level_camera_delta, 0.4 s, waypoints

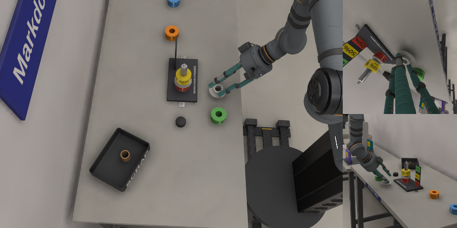R 183 1034 615, -66 74 -13, 72 68 14, 42. Camera 1902, 1 90 44, 100 -2 0

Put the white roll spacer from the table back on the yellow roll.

R473369505500498500495
